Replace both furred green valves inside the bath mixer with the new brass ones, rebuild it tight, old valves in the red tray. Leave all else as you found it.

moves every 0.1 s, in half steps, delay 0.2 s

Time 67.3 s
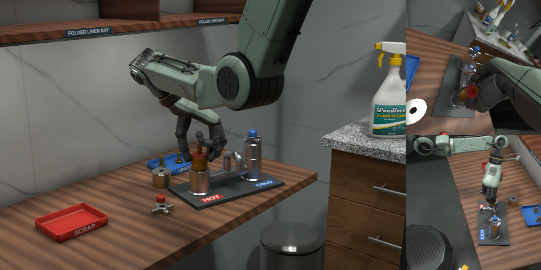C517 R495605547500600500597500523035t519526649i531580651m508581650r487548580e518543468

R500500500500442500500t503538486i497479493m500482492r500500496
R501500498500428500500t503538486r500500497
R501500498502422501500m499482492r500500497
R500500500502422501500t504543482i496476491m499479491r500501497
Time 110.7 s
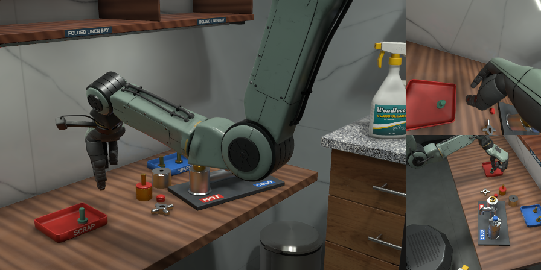C517 R437612527500600500471500596012t519534648i521579650m508552590r487548580e520568450

R545492589502504501500
R546494587
R546498587501504498500
R547502588501504498500
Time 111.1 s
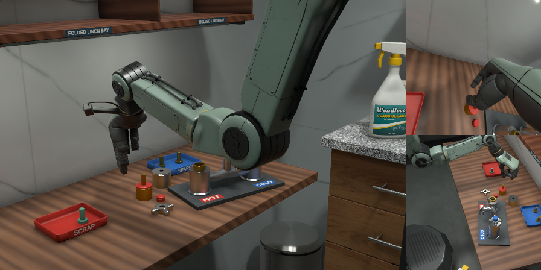C517 R447610547500600500473500596012t519534648i521579650m508552590r487548580e519567458

R546504590503504499500
R545504589502504501500
R545506589502504501500
R545506589
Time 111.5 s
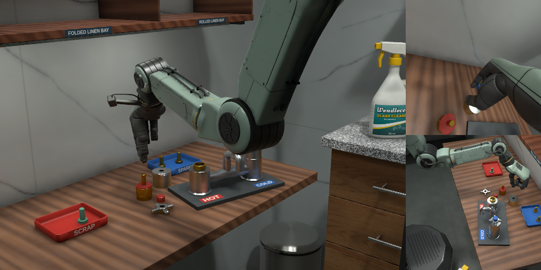C517 R458610567500600500476500597012t519534648i521579650m508552590r487548580e518563469

R546506587501504498500
R546506587
R544506586502504501500
R540504578502504501500
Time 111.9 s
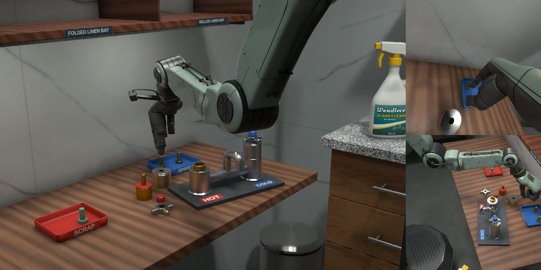C517 R468612587500600499479501598012t519534648i521579650m508552590r487548580e518557482

R530502560
R520502539503502499500
R508500517
R502498504
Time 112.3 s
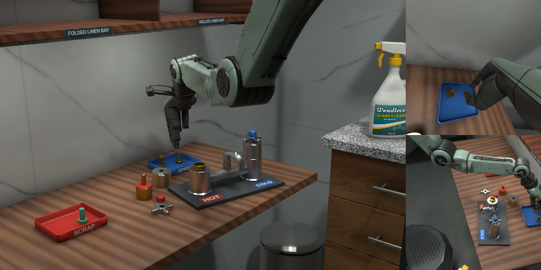C517 R477613604500600499481501598012t519534648i521579650m508552590r487548580e519548496

R498500499
hold
hold
R500500500
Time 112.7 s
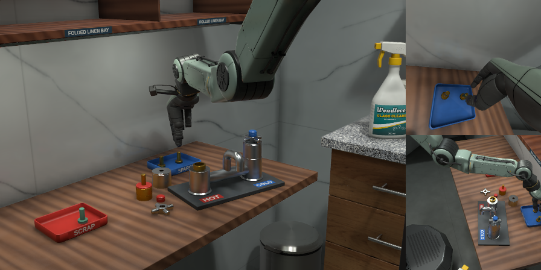C517 R478613606500600500481500598012t519534648i521579650m508552590r487548580e519547498

hold
hold
R503514502
R506528506
R506534506
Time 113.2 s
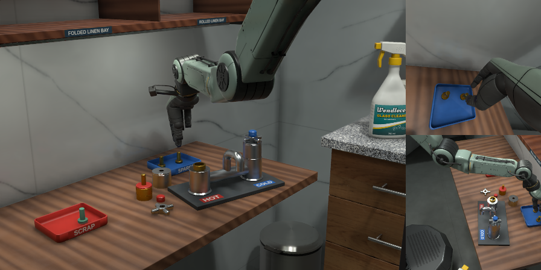C517 R478613606500600500481500598012t519534648i521579650m508552590r487548580e519547497

R502532504
R502528501
R500524500
R500514500
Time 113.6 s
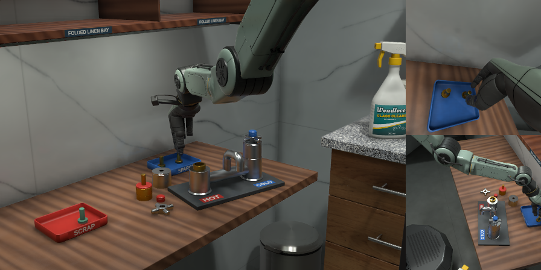C517 R479621608500600500481500598012t519534648i521579650m508552590r487548580e518545500

hold
R500500500
hold
Rt500501500i500498500
Rt500505500i500495500
Ri500495500
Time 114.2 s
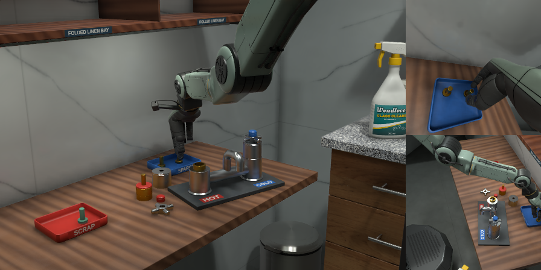C517 R479623608500600500481500598012t519534648i521578650m508552590r487548580e518544501

Ri501494500
Rt500503500i501494500
Rt500503500i501494500
Rt500504500i501494500
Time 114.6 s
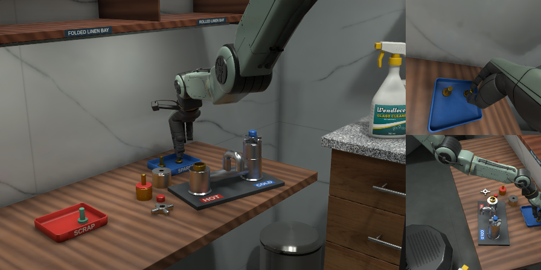C517 R479623608500600500481500598005t520539648i521572650m508552590r487548580e518544501

Rt500501500i500498500
Rt500503499i500496498m500500499r500500499
Rt501508498i501492497m500500496r500500497
Rt501511497i502489496r500500496
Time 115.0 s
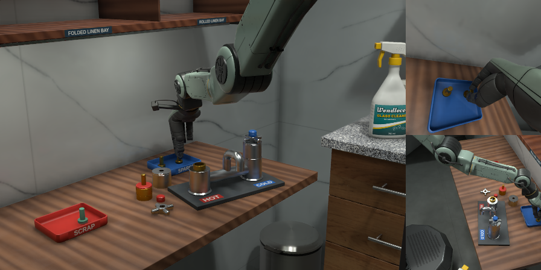C517 R479623608500600500481500598001t520540649i522568651m508552590r487548580e518544501

Rm500500496
Rt501511497i502488496m500500496r500500497
Rm500500496r500500497
Rm500500496r500500497
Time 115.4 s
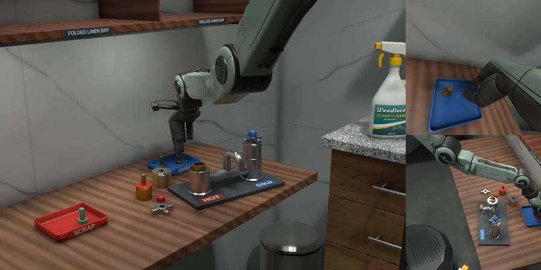C517 R479623608500600500481500598000t520541648i522567650m508552585r487548576e518544501

R500496500m500500496r500501497
R501482496m500500496r500501497
R502470489
R506468473500498500500m500501497r500501497
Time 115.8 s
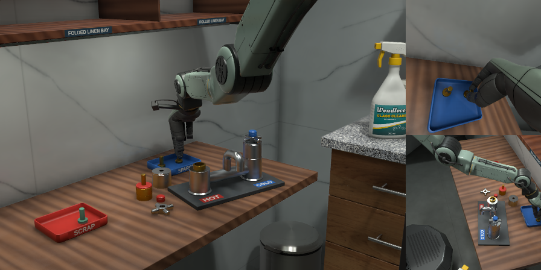C517 R479623607500600500481500598000t520541649i522567650m508552580r487549572e518544501

R511470457
R514472445500496500500
R517472437498494499500m500501499r500501498
R519474431497494501500
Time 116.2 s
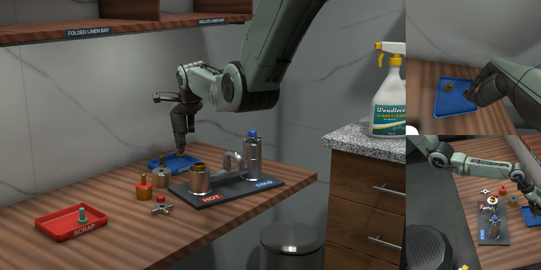C517 R481615601500600501480499598000t520541649i522567650m508553577r487550569e521551493

R520474422497494501500
R521472416498494499500
R524470413498494499500
R524470413497494501500
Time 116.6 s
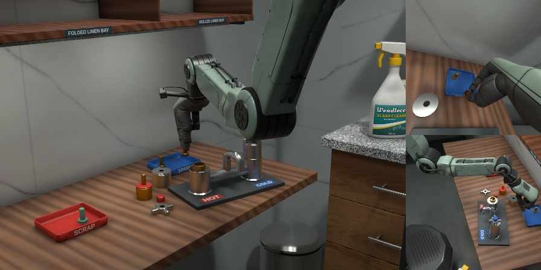C517 R485609584500600501476499597000t520541649i522567650m508554576r487551567e526561478

R524470413497494501500
R522470414498494499500
R523474417498494499500
R521480423497494501500
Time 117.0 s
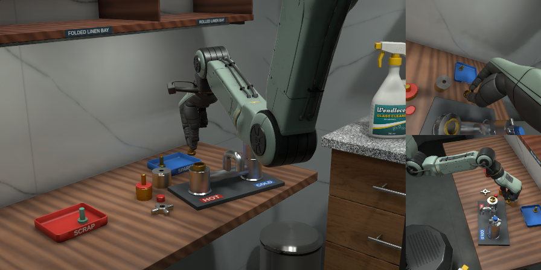C517 R490602565500600501471499596000t520541649i522567650m508554576r487551567e532568462

R517488437
R512496456498498499500
R505500477498498499500
hold
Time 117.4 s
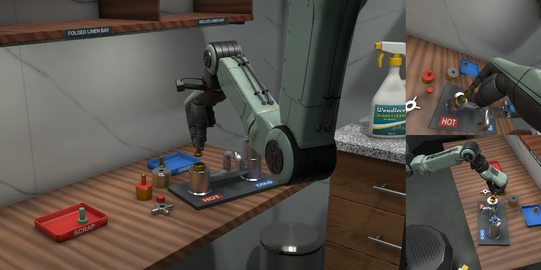C517 R494598550500600501468499595000t520541649i522567650m508554576r487551567e537571448

R500502500
hold
hold
hold
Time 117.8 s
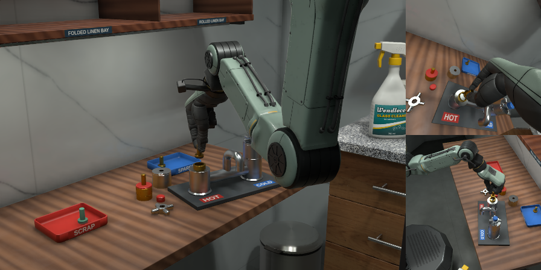C517 R495598548500600501468499595000t520541649i522567650m508554576r487551567e538572446

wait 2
R500504500
R500510500
R500514500
R500516500
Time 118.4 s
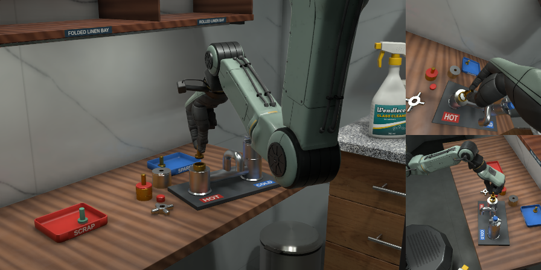C517 R495599548500600500468500595000t520541649i522567650m508554576r487551567e538572446

R500514500
R500512500
R500510500
R500510500
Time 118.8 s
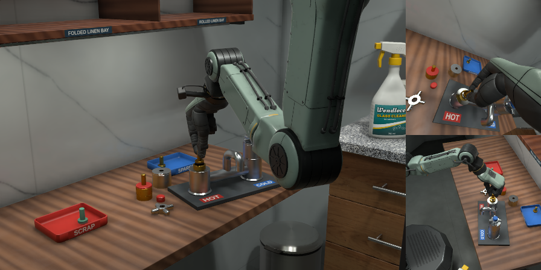C517 R495602548500600500468500595000t520541649i522567650m508554576r487551567e539572445

hold
hold
Ri501490497r500501500
hold
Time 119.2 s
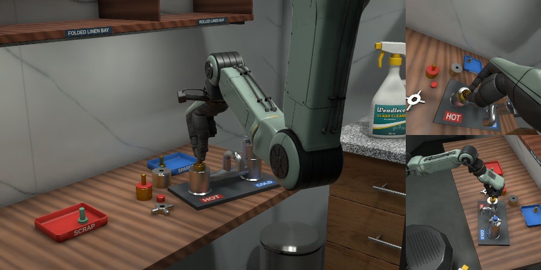C517 R495604548500600500468500595000t520541649i522567650m508554576r487551567e539572444

hold
R500506500
R500510500
R500512500
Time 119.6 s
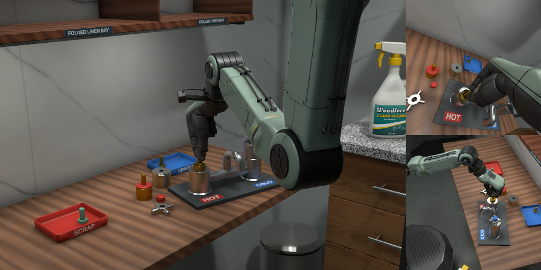C517 R495604548500600500468500595000t520542648i522568650m508554576r487552567e539572444

R500512500
hold
hold
R500504500
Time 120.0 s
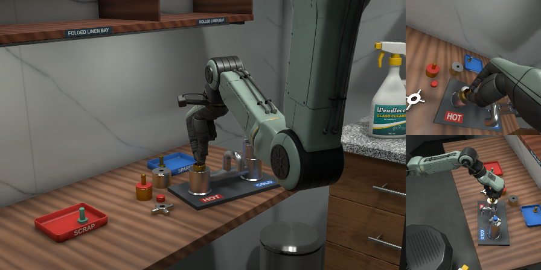C517 R495606548500600500468500595000t520542648i522567650m508554576r487552567e539572443

hold
Rt501508497i502492497
Rt500503499i500497499
R500502500498498499500t500499500i500501500
hold
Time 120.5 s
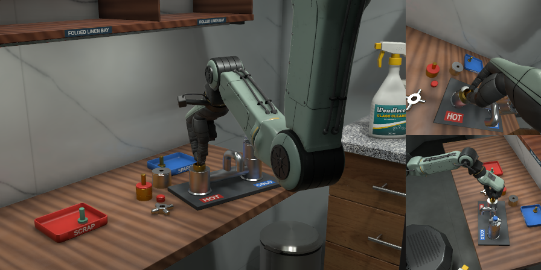C517 R495606548500600500468499595000t520541648i522567650m508554576r487552567e539572443

R500502500500498500500t500499500i500501500
Ri500501500
R500498500t500497500i499503500
R500484500t500495500i499508500m500499503r500498504
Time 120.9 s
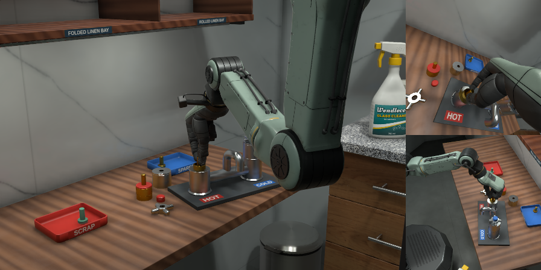C517 R495607548500600500466500594003t519539649i522569650m508554576r487552567e539572444

R500470500i499506500m500499504r500497507
R500466500500502500500t500498500m500499509r500497508
R500470500t500501500m500499505r500499507
R500482500500502500500r500500505
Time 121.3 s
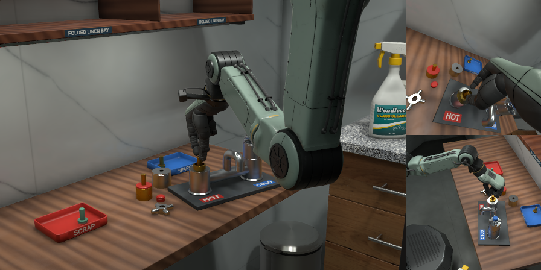C517 R495603548500600500466500594010t519535649i521576650m508553579r487549572e539572444

Rm499500503r500500504
Rm499501504
hold
Rm500499503
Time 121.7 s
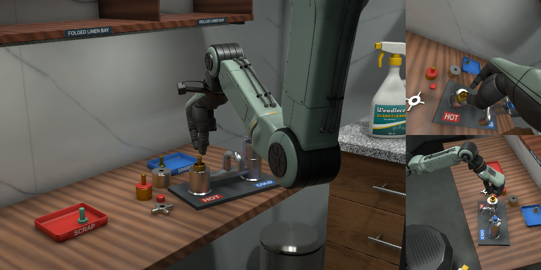C517 R495599548500600500468500595009t519536649i521576651m508552585r487549579e538572445

Rt500495501i500507501m500499506
Rt500480503i499523502m499504526
Rt500463502i506538501m498531551
Rt500459498i506539498m499560553
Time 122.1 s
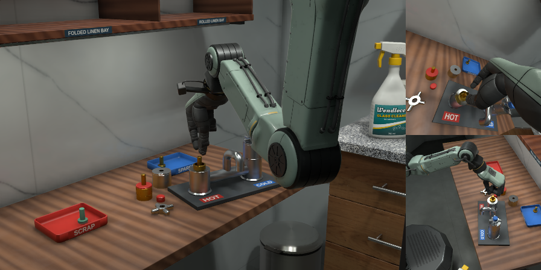C517 R495599548500600500468500595013t519534649i521580651m508552592r487549580e538572445

Rt500470496i509526497m501561533
Ri506512497m502544509
Rm502521500
hold
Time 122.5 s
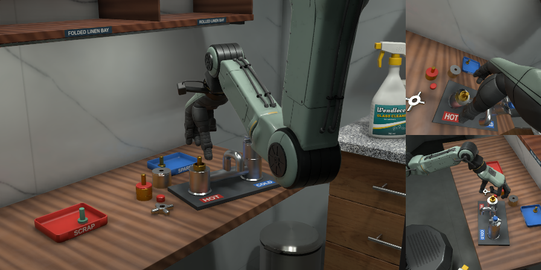C517 R495600548500600500467500595109t519490648i528623650m507612650r487549580e538572445

R497500501t500501500i501500500m500497500
R484504499t500505501i500497499m500491500
R466508497500498500500t500508501i500494499m500488500
R441516495500496500500t500510501i500491499m500489500
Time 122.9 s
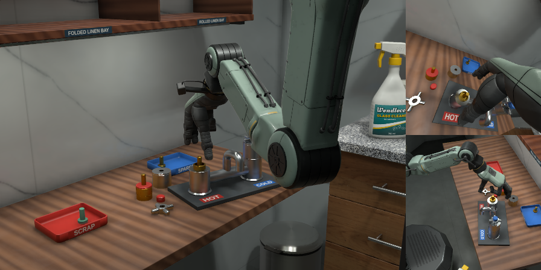C517 R494600548500600500468500595114t519488648i531621651m508622650r487549580e538572445

R425520494500496500500t500510500i500491499m500489500
R416522493500494500500t500510500i500490500m500489500
R412522493500494500500t500511500i500490500m500489500
R414524492499496502500t500511500i500489500m500489500
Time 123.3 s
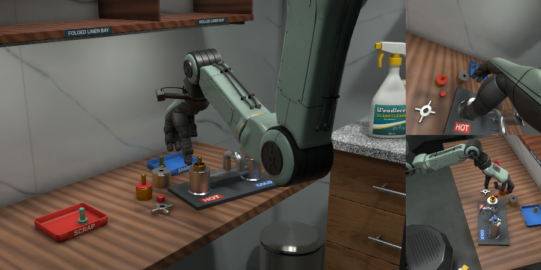C517 R481603547500600500465500594089t519501649i530610650m508608650r487549580e536571448

R423520493501496503500t500511500i500489500m500489500
R442516493502496501500t500510500i500495500m500495500
R460510495t500508500i500495500m500496500
R481504497t500503500i500496500
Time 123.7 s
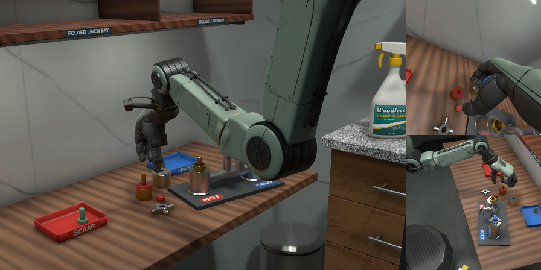C517 R463608545501600500462500592062t519514649i530596650m508594650r487549580e530570452

R496500499t500503500
Ri500499500m500498500
Rt500501500m501500500
Rm500501500
